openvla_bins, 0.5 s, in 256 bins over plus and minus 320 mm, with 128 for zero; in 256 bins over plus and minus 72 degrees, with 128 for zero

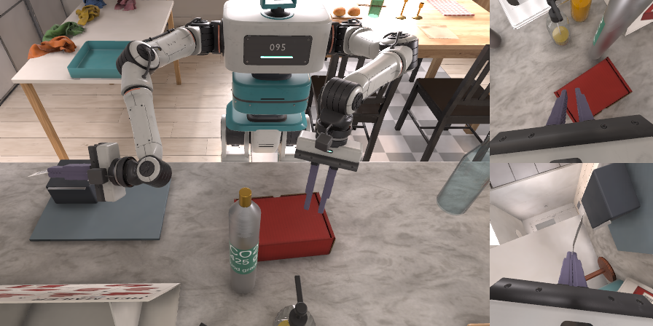R -451 21 795, -97 0 23, 6 97 24, 0. L 160 95 764, -9 86 50, -95 -23 22, 21. Base. Camera 776, 2 -71 -70

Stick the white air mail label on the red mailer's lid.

126 129 125 129 127 121 0 128 128 128 128 128 128 42 128 128 128
